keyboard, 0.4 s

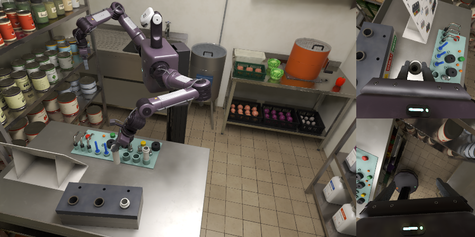R -589 755 1481, 0 100 0, -34 0 94, 110. L -269 859 814, -57 82 -1, -3 -1 100, 32. Base. Camera 1109, 4 63 78, 100 -6 0

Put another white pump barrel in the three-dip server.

L> a51 r15 s82 q16 x5
